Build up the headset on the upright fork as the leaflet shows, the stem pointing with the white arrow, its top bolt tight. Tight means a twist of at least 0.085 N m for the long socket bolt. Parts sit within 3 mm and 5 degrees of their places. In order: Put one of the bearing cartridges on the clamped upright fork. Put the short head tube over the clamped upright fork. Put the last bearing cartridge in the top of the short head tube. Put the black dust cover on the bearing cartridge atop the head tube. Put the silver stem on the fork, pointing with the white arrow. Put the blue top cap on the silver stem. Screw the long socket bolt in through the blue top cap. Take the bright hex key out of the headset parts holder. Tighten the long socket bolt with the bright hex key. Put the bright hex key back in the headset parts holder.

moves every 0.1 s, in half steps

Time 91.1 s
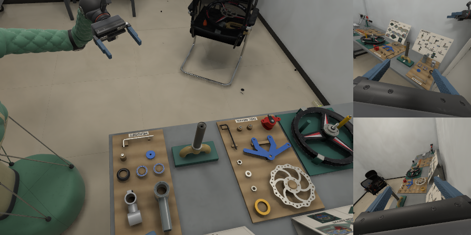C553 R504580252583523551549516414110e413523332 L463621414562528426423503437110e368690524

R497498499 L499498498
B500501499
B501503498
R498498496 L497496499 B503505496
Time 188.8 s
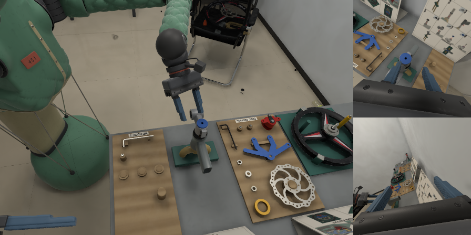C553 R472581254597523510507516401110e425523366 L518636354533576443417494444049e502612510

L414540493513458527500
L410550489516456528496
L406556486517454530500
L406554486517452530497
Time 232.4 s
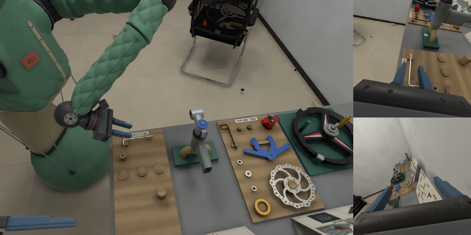C553 R472581254597523510507516401110e426523367 L467676365580559510509504401030e489588449

L498534505494488496500e476478460
L499520503497494499500e480476472
L498512501e487484482
Le494494492
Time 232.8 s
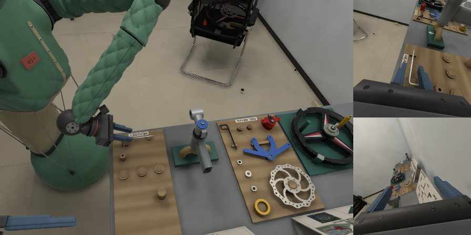C553 R472581254597523510507516401110e426523367 L466683365581557514518499402030e484583442

hold
hold
hold
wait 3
L499500503
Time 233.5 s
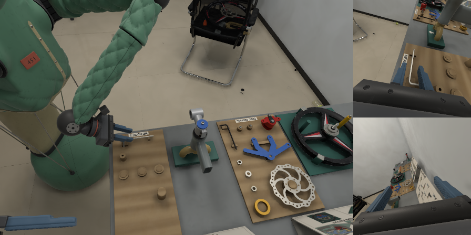C553 R472581254597523510507516401110e426523367 L466683365581557514518499402030e484582442

L499504503
L498510501
L498514501
L498516501
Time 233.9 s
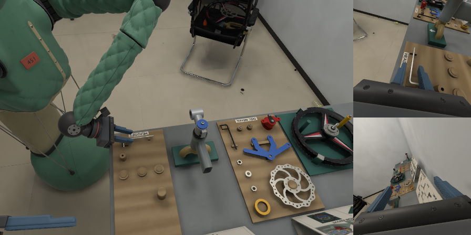C553 R472581254597523510507516401110e426523367 L467686365581557514518499402030e484584441

L498516501502500499500
L498512501
L499506503
hold
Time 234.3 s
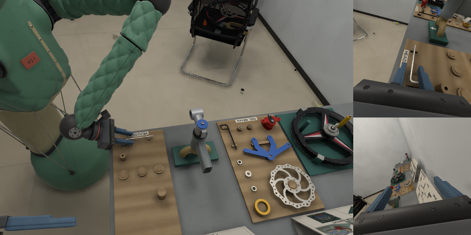C553 R472581254597523510507516401110e426523367 L467689365581557515518500402030e484586440

hold
L499498503500500500470
hold
hold
L498496501
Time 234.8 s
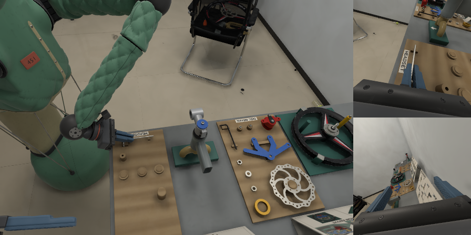C553 R472581254597523510507516401110e425523367 L467689365581557515518500402005e485586440

hold
hold
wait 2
L497492504
L497484504
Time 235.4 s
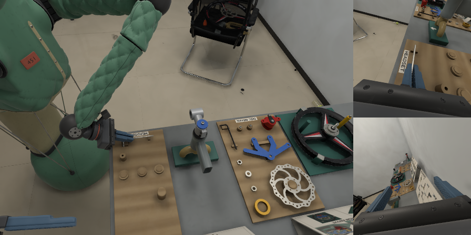C553 R472581254597523510507516401110e425523367 L467688365581557515518500402004e484586440

L498470501
L498458501
L498452501
L499454503e498476514
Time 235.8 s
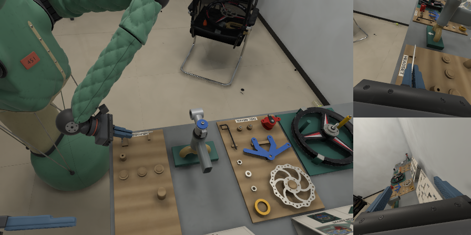C553 R472581254597523510507516401110e425523367 L466681365581557515518500402004e484582442

L499464503e498482510
L499476503e499490507
hold
hold
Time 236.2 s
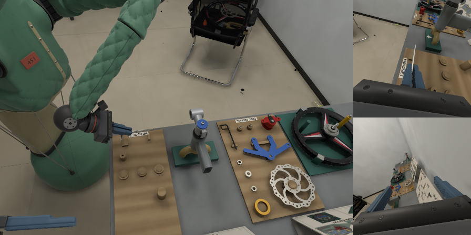C553 R472581254597523510507516401110e426523367 L467677365581557515518500402004e483578444

L498496501
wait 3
L499490503501502502500
L499482503504506505500
L496468502512514510500e486456513
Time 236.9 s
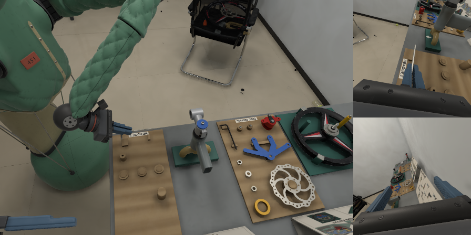C553 R472581254597523510507516401110e425523367 L467675365580558514516502401004e483577445

L496454500518520514500e472426516
L496436500524526517500e478426533
L498424501530532521500e492444553
L508418498534538524500e501458566
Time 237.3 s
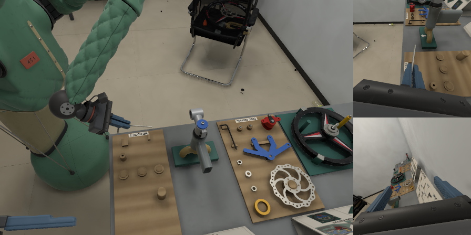C553 R472580254597523510507516402110e426522367 L466663365575565510496520402004e479561452

L518416496537542526500e503466570
L531420491538544528500e507478565
L541426489538544528500
L556434486538544528500
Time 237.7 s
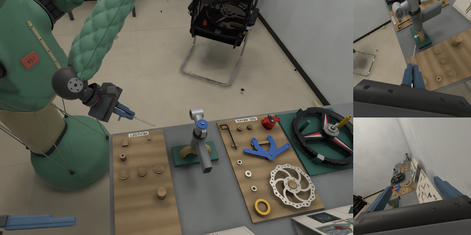C553 R472580254597523510507516401110e426523366 L472647363563577508461541418004e479554466

L566440485540544527500
L571444485539542525500
L573442486539544525500
L573442486537544526500
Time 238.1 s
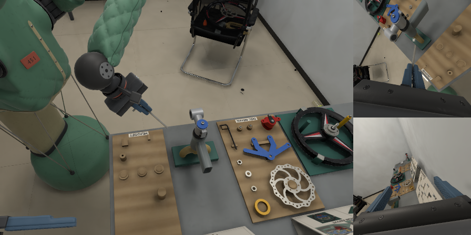C553 R472581254597523510507516401110e426523366 L487635359550585514430550448004e481555472

L575442485538544528500
L573444486537544526500
L573442486539544525500
L575440485540544527500
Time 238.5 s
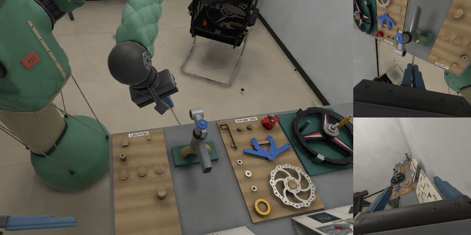C553 R472581254597523510507516401110e425523366 L502625356539589523412543483004e482558468

L573442486540544527500e480500436
L573448489539544525500e458472423
L566452490536544524500e453472418
L556464492533540522500e458484418
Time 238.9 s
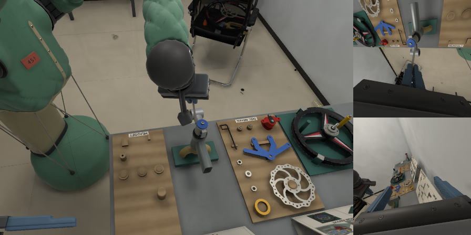C553 R472581254597523510506516401110e425522367 L518614353531587538405524522004e475553455

L547482495529534519500e471506427
L534498497523528515500e489524441
L522510500519520511500
L512516503512512505500
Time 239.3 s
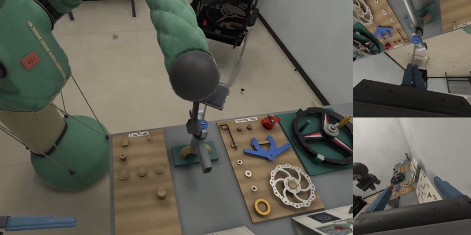C553 R472581254597523510507516401110e425523367 L527612351528583548412503547004e471554445

L502516504505506502500
L497512504
L497506504500502500500
hold
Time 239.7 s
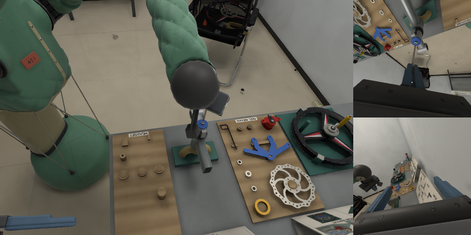C553 R472581254597523510507516401110e425522367 L528616351529582550413500550004e471555444

hold
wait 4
L496498502
hold
L496502502
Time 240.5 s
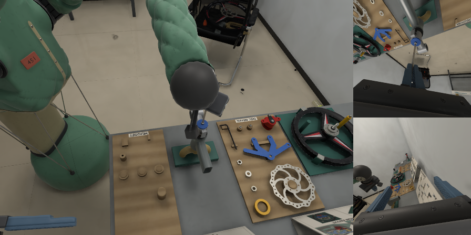C553 R472581254597523510507516401110e425523367 L528616351529582550414500550004e471555444

L499504503
L499506503
L499504503
L497502504
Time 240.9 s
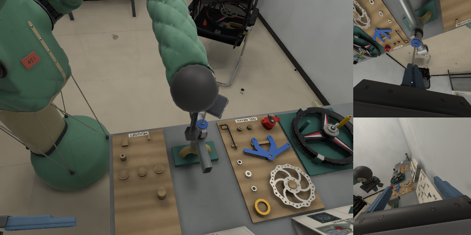C553 R472581254597523510507516401110e425523367 L528618351529582550414500550004e472556444

L497500504
hold
hold
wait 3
L499498503500516500500
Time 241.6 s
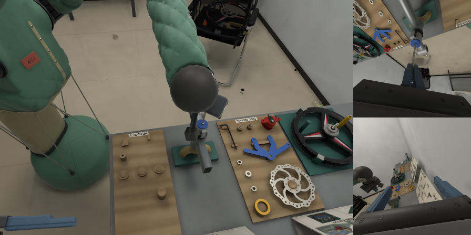C553 R472581254597523510507516401110e425523367 L528618351529582549414500551004e472556444

L498498501500532500500
L497498504500540500500
L497498504498540501500
L497496504498540501500
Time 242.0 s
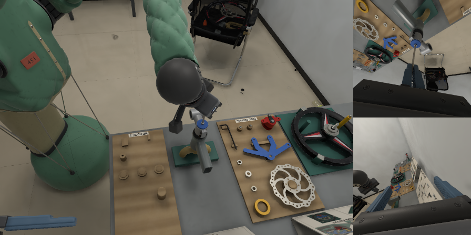C553 R472581254597523510507516402110e425523367 L528618351541582540430500571004e473553451

L497498504500540500500
L496498502500540500500
L498498501500538500500
L499498503501540502500
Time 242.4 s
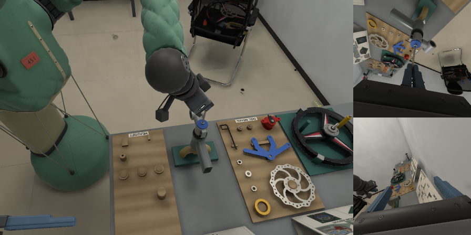C553 R472581254597523510507516401110e425523367 L528618351552582525456500590004e475551459

L499500503501540502500e514506533
L499500503498540501500
L497500504498540501500
L497500504498540501500
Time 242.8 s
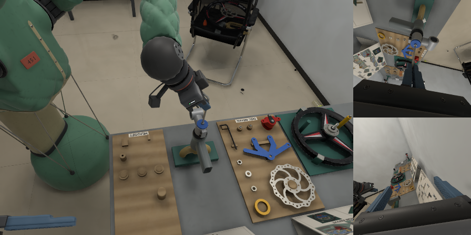C553 R472581254597523510507516401110e426523366 L528618351557582509484501599004e477550468

L498500501500540500500
L498500501501540502500
L496500502501542502500
L497500504498542501500
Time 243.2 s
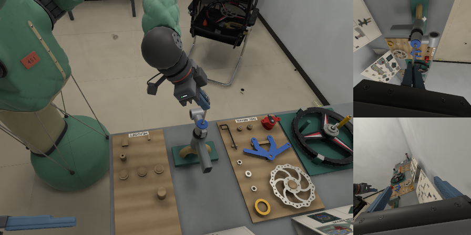C553 R472581254597523510507516401110e426523366 L528618351557581492513500599004e480552478

L496500502498538501500
L496500502499524503500
hold
hold
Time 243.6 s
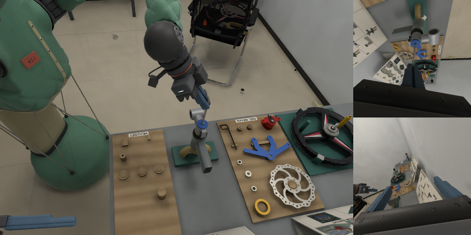C553 R472581254597523510507516401110e425523366 L528618351556581484527500596004e482554484

L496500502501514502500
L496500502499526503500e516522519
L497500504499530503500
L497500504499528503500
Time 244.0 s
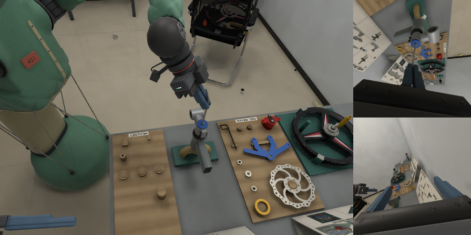C553 R472581254597523510507516401110e426522366 L528618351553581477540500592004e483556488

L496500502501518502500
hold
hold
L496500502499502503500
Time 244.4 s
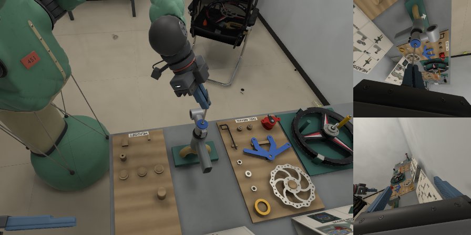C553 R472581254597523510507516401110e426522366 L528618351552581473546500589004e484557490

hold
hold
L496500502499514503500
L496500502499524503500
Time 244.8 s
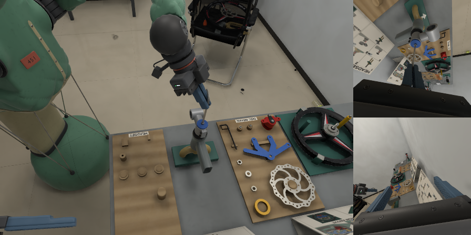C553 R472581254597523510507516401110e426522366 L528618351551581472549500587004e485558491

L497500504499530503500
L496500502499530503500
L496500502499520503500
hold
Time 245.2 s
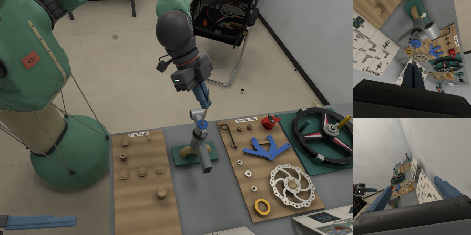C553 R472581254597523510507516401110e425522366 L528618351545581462564501577004e487562497

hold
L496500502501514502500
L496500502502524504500
L497498504502530504500
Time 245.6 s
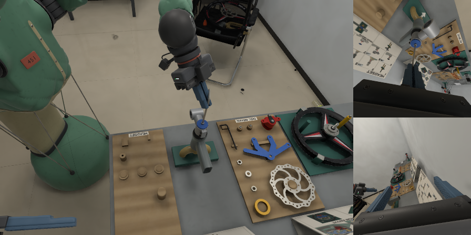C553 R472581254597523510507516401110e426523366 L528618351541581458571500570004e488564498

L497498504501530502500
L497498504501520502500
hold
hold
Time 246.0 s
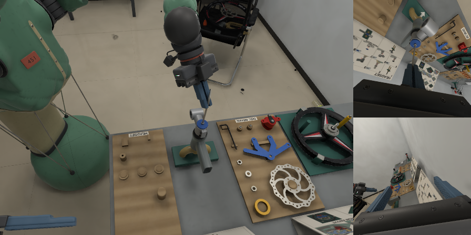C553 R472581254597523510507516401110e425522366 L528618351537581455578500563004e490568501

L496498502501514502500
L496498502499524503500
L497498504500528504500
L496498502502528504500e515538504
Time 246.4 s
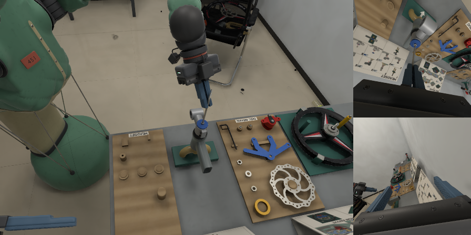C553 R472581254597523510507516401110e425522366 L528618351530581450586500551004e492572503

L495498503501520502500
hold
hold
hold
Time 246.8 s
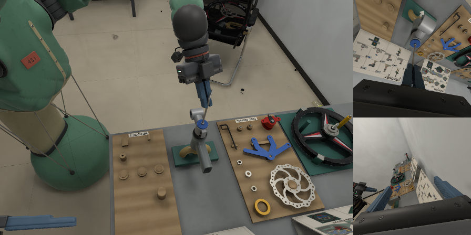C553 R472581254597523510507516401110e425523366 L528618351528581448588500547004e492573504

L496494502502488504500
L496490502502472504500
L495488503501464502500
L495486503500462500500
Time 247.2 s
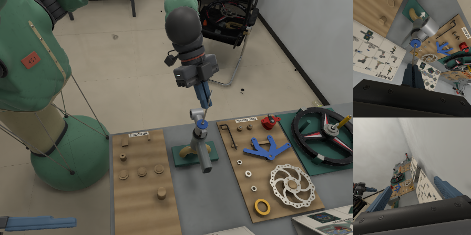C553 R472581254597523510507516401110e425523366 L528618350535582454579500561004e490568501

L495486504499460503500
L495486504499462503500
L500494504500476500500
hold
